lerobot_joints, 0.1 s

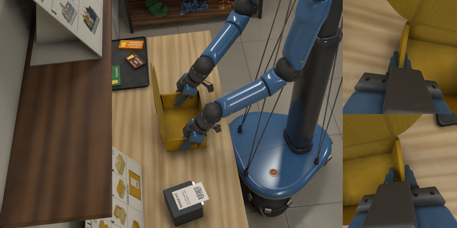R joints -37 10 71 -27 -62 56, 523 10 39, 52 -11 -85, -18 -98 2, 29. L joints 6 4 77 12 -50 -23, 568 237 27, 54 -9 -84, -19 -98 -1, 13. Torso joints 845. Base. Camera 790 1288 1580, -11 -61 -78, -96 28 -8
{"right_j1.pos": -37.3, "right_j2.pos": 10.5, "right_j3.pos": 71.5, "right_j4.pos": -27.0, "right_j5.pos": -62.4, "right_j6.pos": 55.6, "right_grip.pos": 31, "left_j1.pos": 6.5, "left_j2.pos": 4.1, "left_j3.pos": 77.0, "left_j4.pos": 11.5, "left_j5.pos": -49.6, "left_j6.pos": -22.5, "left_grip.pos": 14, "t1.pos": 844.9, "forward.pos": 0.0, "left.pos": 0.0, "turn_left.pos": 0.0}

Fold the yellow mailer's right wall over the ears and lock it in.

{"right_j1.pos": -37.7, "right_j2.pos": 10.2, "right_j3.pos": 70.0, "right_j4.pos": -30.5, "right_j5.pos": -61.9, "right_j6.pos": 57.2, "right_grip.pos": 0, "left_j1.pos": 6.5, "left_j2.pos": 4.0, "left_j3.pos": 76.8, "left_j4.pos": 11.6, "left_j5.pos": -48.7, "left_j6.pos": -23.0, "left_grip.pos": 7, "t1.pos": 844.7, "forward.pos": 0.0, "left.pos": -0.1, "turn_left.pos": 0.0}
